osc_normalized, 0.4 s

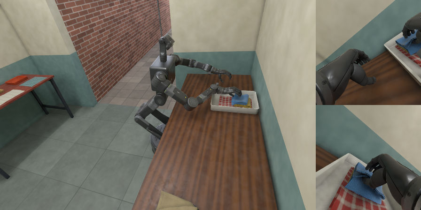R 672 23 69, 69 3 -72, 72 -1 69, 26, tips 15 26 124, 21 66 125, 4 68 125, -13 67 122, -28 69 109. L 572 230 113, 50 -5 -87, -87 0 -50, 59, tips 15 -10 125, 21 -84 126, 4 -84 126, -13 -84 122, -27 -86 109. Base. Camera 499 -1392 986, -32 75 -58, 94 30 -13

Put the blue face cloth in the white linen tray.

[-0.017, -0.002, -0.014, -0.005, 0.022, -0.001, 0.69, 0.001, 0.024, 0.000, 0.000, -0.029, 0.000, 0.000, -0.032, 0.000, 0.000, -0.029, 0.000, 0.006, -0.027, 0.000, 0.000, 0.000, 0.000, 0.000, 0.000, 0.000, -0.23, 0.000, 0.000, 0.000, 0.000, 0.000, 0.000, 0.000, 0.000, 0.000, 0.000, 0.000, 0.000, 0.000, 0.000, 0.000, 0.000, 0.000, 0.000]
